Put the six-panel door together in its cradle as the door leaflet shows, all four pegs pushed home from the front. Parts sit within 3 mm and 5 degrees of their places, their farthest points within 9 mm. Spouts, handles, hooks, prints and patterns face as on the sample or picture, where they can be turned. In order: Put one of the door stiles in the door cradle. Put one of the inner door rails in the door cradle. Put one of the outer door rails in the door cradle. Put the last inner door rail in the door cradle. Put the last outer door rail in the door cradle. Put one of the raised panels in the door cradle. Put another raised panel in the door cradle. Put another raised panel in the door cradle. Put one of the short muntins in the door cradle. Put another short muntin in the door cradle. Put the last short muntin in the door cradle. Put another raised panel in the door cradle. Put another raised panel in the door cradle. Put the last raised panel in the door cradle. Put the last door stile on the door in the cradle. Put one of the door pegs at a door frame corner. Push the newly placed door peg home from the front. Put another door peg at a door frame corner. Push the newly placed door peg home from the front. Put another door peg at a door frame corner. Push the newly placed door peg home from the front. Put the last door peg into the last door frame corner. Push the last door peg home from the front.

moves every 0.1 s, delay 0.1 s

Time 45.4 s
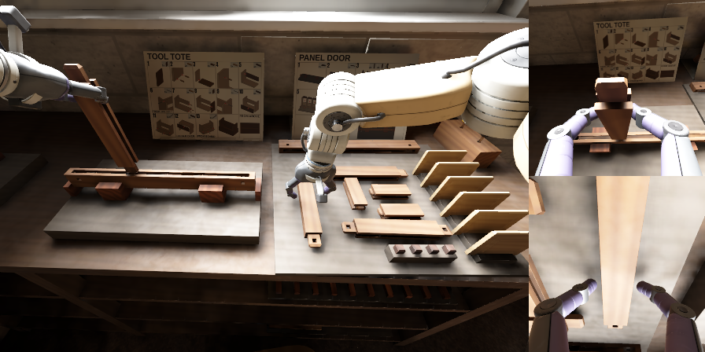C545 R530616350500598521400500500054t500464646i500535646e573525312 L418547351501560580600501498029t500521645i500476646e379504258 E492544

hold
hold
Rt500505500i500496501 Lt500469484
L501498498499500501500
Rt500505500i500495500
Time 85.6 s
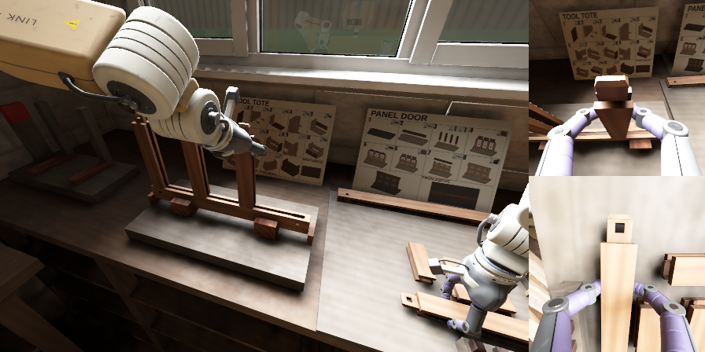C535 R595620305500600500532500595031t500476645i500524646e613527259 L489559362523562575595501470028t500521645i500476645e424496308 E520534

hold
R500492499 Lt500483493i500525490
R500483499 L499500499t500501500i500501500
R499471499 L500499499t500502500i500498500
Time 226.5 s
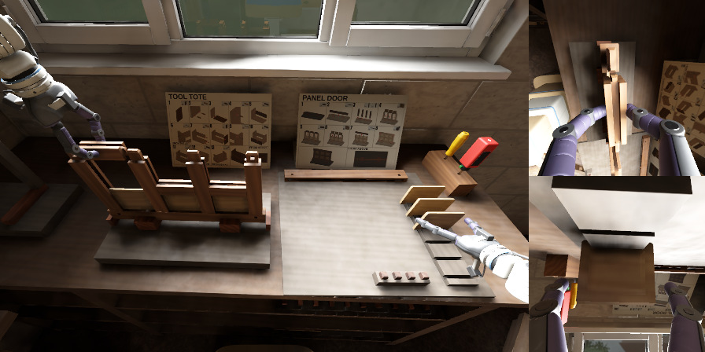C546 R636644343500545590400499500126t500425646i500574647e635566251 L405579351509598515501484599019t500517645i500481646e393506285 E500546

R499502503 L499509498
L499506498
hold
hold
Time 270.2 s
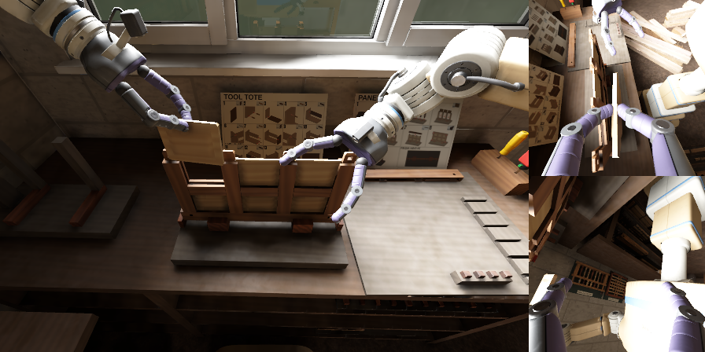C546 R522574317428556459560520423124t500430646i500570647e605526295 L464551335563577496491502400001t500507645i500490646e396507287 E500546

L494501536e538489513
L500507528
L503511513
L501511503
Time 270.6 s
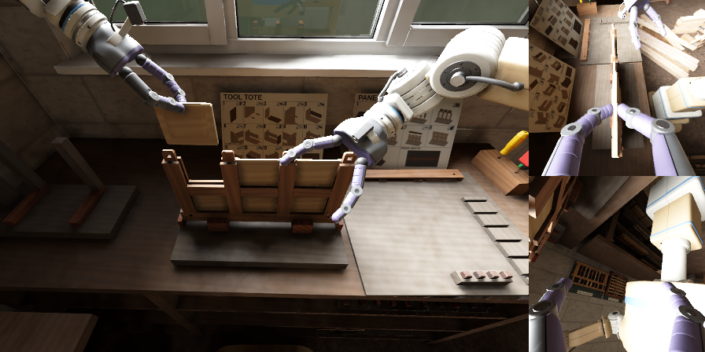C546 R522574317428556459560520423124t500430646i500570647e605526295 L460551348564577498498500400001t500507645i500490646e407504291 E500546

hold
hold
hold
hold
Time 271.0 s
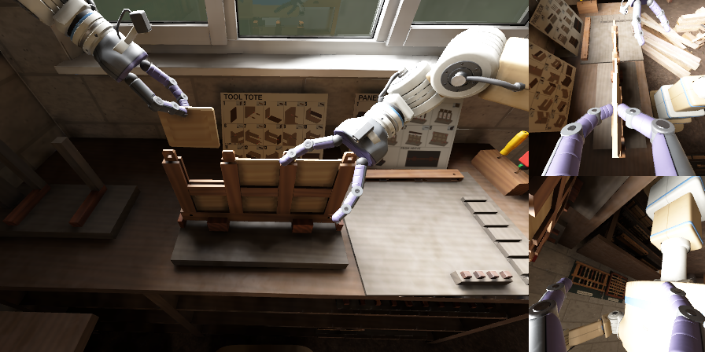C546 R522574317428556459560520423124t500430646i500570647e605526295 L460554350564577499498500400001t500507645i500490646e407505292 E500546

L501500498
hold
R501499498 L502500497
L503500496
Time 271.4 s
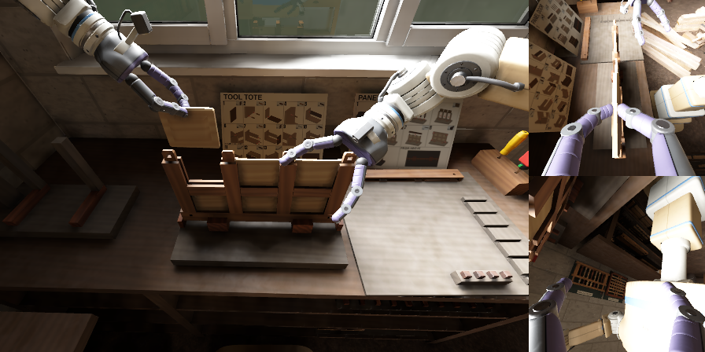C546 R522574317428556459560520423124t500430646i500570647e605526295 L460555350564577499498500400001t500507645i500490646e407505292 E500546

R501499498
hold
hold
L500506496502498500500
L499511495504497500500
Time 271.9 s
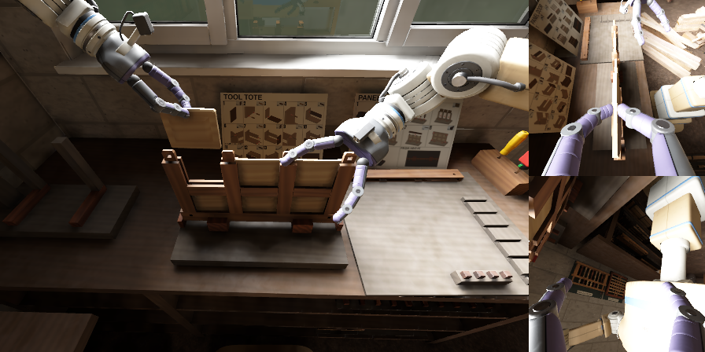C546 R522574317428556459560520423124t500430646i500570647e605526295 L461555350564577499498500400001t500507645i500490646e407506292 E500546

L498514496503498500500
L499516497
L500517498
L501515498
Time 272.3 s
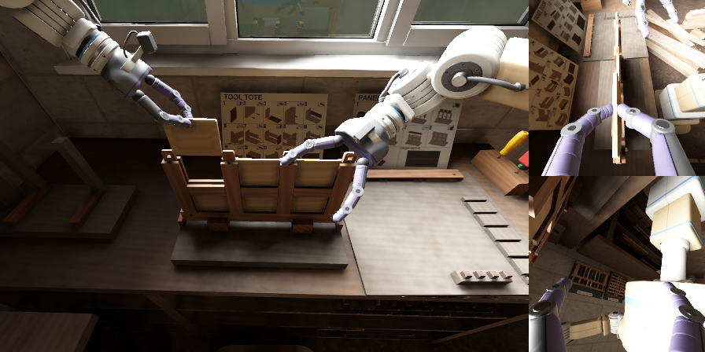C546 R522574317428556459560520423124t500430646i500570647e605526295 L461561349564577503500504400001t500507645i500490646e399512291 E500546

L501510498t500472482i500545464
L500506498
L500502497
hold
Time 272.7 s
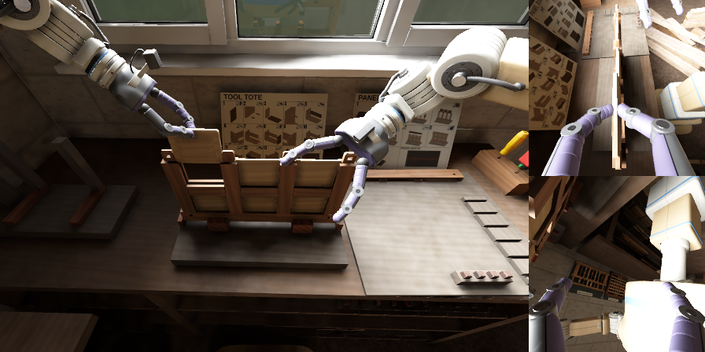C546 R522574317428556459560520423124t500430646i500570647e605526295 L461567349564577503500504400001t500507645i500490646e398515292 E500546

hold
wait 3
L500498498
L500497498
hold
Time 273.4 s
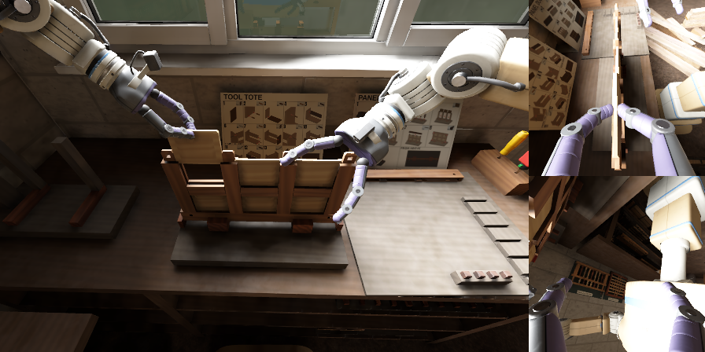C546 R522574317428556459560520423124t500430646i500570647e605526295 L461567349564577503500504400001t500507645i500490646e397515292 E500546

hold
hold
L500504498
L500510498
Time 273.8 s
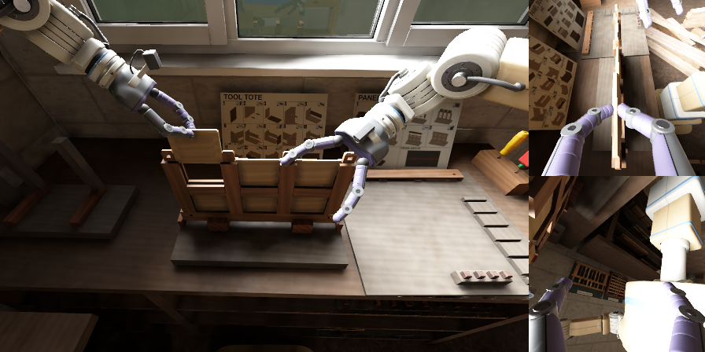C546 R522574317428556459560520423124t500430646i500570647e605526295 L461567349564577503500504400001t500507645i500490646e398515292 E500546

L500518498
L500524498
L500527498
L500527498
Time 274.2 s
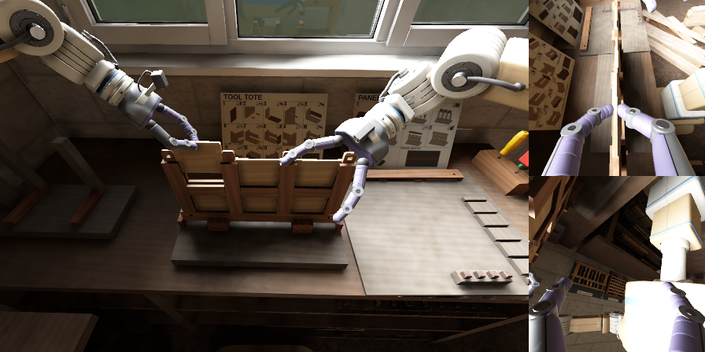C546 R522574317428556459560520423124t500430646i500570647e605526295 L461576349564577503500504400001t500507645i500490646e396520293 E500546

L500522498
L500516498
L500510498
L500506498
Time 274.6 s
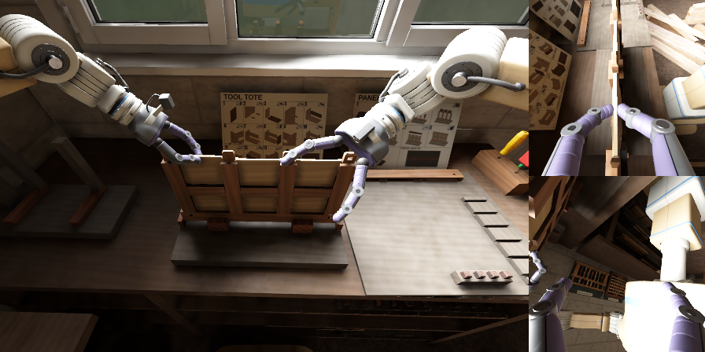C546 R522574317428556459560520423124t500430646i500570647e605526295 L460586349564577503500504400001t500507645i500490646e395526293 E500546

L500502498
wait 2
L500499498t500485492i500526485
Lt500501500i500501500
L500498498t500502500i500498500
Lt500503500i500496500
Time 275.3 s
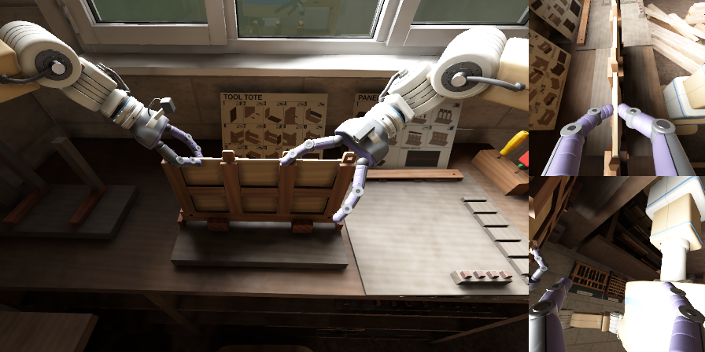C546 R522574317428556459560520423124t500430646i500570647e605526295 L460587349564577503500504400003t500509645i500490647e394527294 E500546

Lt500510500i500491500
L500498498t500513500i500490499
L496493497t500509501i500493500
L491487497t500503500i500497500
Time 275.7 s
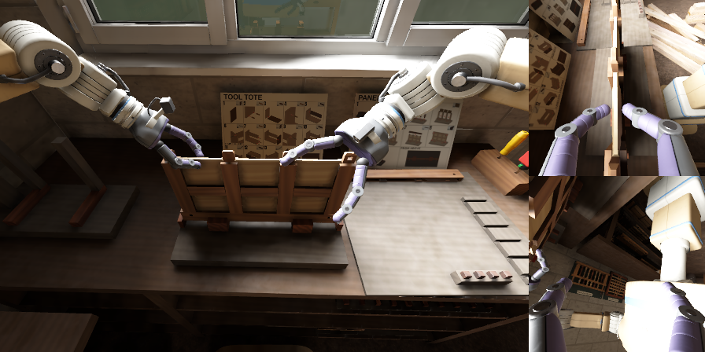C546 R522574317428556459560520423124t500430646i500570647e605526295 L460587349564577503500504400020t500518646i500482647e394527293 E500546

L486481494
L484476489e489485490
L489477475
L495480462500500500500
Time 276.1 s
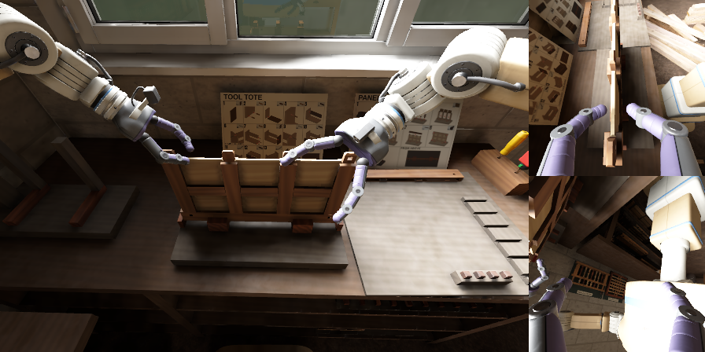C546 R522574317428556459560520423124t500430646i500570647e605526294 L455580347564577504501504400026t500521646i500479647e391523290 E500546

L498482457
L499483457
L501487466
L501492478
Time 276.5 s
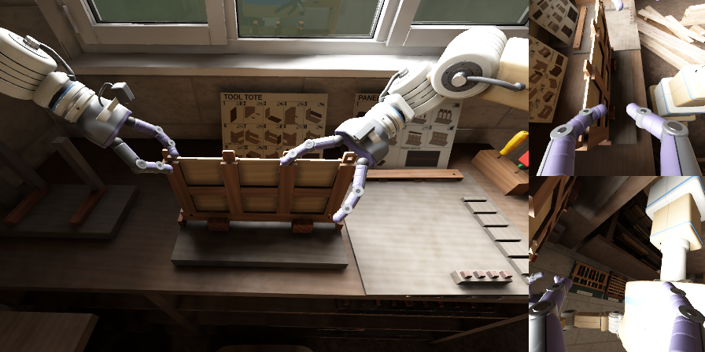C546 R522574317428556459560520423124t500430646i500570647e605526295 L453573333564577505501505400026t500521646i500479647e378522280 E500546

L501496490
hold
hold
hold
